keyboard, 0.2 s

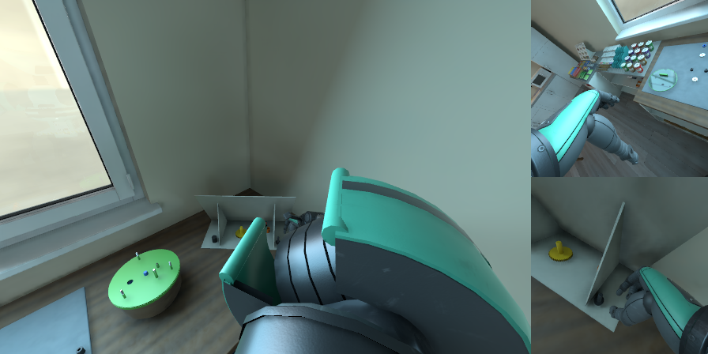R 102 655 654, -31 95 -3, -14 -1 99, 12, tips 15 27 125, 15 66 126, 6 43 74, -10 40 66, -22 39 59. L -513 280 -353, 0 100 0, 99 0 16, 96, tips 15 12 123, 21 -106 124, 4 -106 125, -13 -107 122, -28 -104 102. Base. Head -69 28. Camera 712, 0 48 88, 100 -1 0

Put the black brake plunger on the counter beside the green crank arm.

R> a6 f4 s4 e4 l4
